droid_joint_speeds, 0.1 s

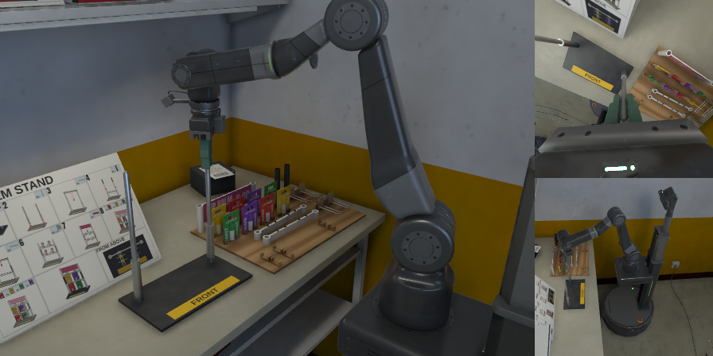R joints -17 29 72 0 79 166, 565 90 284, 0 0 -100, 51 -86 0, 11. Torso joints 467. Base. Camera -225 885 708, 56 -73 -38, -79 -61 1

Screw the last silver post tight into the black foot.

[0.01, 0.00, 0.00, 0.00, 0.00, 0.05, 0.81, 0.000, 0.000, 0.000, 0.00]
